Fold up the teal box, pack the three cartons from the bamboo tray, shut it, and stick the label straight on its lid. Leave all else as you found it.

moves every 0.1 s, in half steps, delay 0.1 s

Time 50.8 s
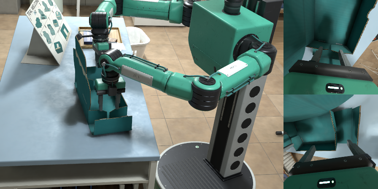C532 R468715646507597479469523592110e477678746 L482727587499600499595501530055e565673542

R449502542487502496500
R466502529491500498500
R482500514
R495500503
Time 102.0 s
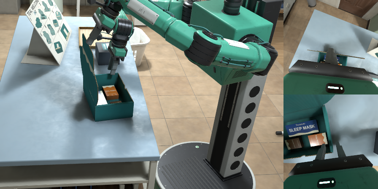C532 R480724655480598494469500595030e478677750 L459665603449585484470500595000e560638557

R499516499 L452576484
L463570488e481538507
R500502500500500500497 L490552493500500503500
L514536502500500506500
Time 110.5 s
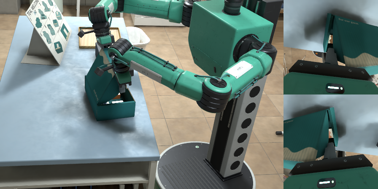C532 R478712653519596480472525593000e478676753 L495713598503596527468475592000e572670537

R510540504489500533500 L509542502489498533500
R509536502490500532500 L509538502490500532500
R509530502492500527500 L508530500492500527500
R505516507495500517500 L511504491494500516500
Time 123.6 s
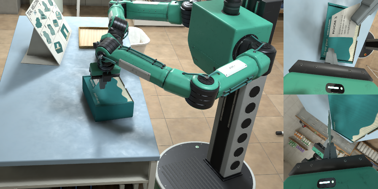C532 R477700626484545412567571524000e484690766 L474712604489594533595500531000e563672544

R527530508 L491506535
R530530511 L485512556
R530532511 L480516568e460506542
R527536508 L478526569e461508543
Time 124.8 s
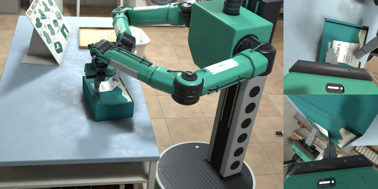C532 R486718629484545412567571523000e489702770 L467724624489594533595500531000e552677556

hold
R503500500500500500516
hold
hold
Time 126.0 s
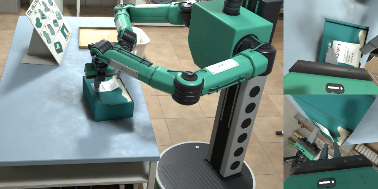C532 R487715636483544412567571523028e491698777 L467724624489594533595500532000e552677556

R482414556e524438554 L542480513
R483416555500500500505e527446545 L555498517
R485434543 L542518510
R490456526 L517522502
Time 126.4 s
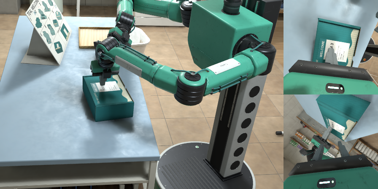C532 R483699648483544412567571523049e497685789 L474722627489594533595500532000e555676552

R493478510 L511498502
R500494503 L522476506
L542480513
L555498517
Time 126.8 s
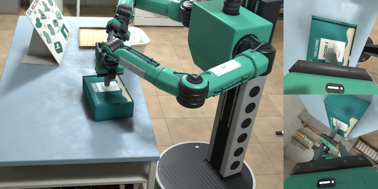C532 R481693652484544412567571523049e499682792 L478723628489594533595500532000e557676550

L540518512e509504490
L516526503e501508499
L503518500
hold
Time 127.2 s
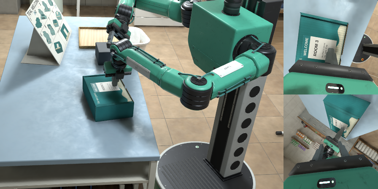C532 R482693652484544412567571523049e499682792 L486725630489594533595500532000e559677548

hold
L503482500
R501498499 L507454498500500500516
L522424496
L541408494500502500532
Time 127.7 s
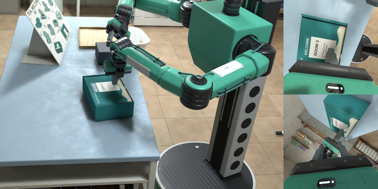C532 R481693652484544412567571523049e499682792 L486721630489594533595500532008e560675547

L558404493e526450477
L562410491500500500513
L551432492
L535458494
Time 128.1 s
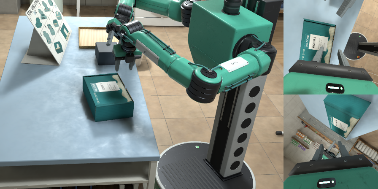C532 R482692652484544412567571523049e499681792 L496702629489594533595500532050e565665543

L518480498
hold
L503496500
hold
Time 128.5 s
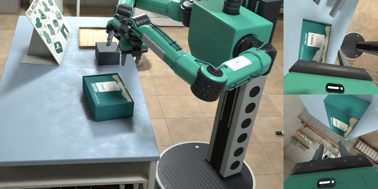C532 R482693652484544412567571523049e499681792 L500696628489594533595500532050e567662541

L503498500
hold
hold
hold
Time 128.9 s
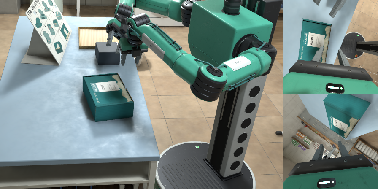C532 R482693652484544412567571523049e499681792 L500696628489594533595500532050e567662541

hold
hold
hold
hold
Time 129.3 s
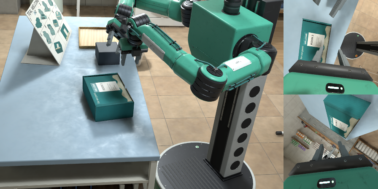C532 R482693652484544412567571523049e499681792 L500696628489594533595500532050e567662541

done
